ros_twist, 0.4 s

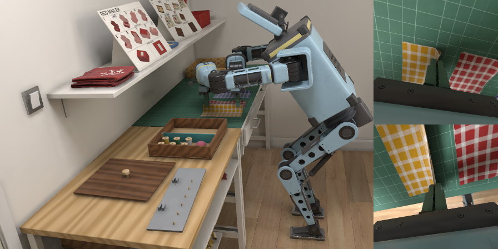R 378 59 43, 0 1 -100, 0 -100 -1, 2. L 558 59 43, 0 -1 -100, -1 -100 1, 2. Base. Camera -51 2012 749, 33 -87 -37, -94 -31 -11

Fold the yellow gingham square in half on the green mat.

right_twist: {linear: {x: 0.002, y: -0.024, z: -0.046}, angular: {x: 0.00, y: 0.00, z: 0.00}}
right_gripper: {position: 0.002}
left_twist: {linear: {x: 0.002, y: -0.025, z: -0.047}, angular: {x: 0.00, y: 0.00, z: 0.00}}
left_gripper: {position: 0.002}
cmd_vel: {linear: {x: 0.000, y: 0.000}, angular: {z: 0.000}}
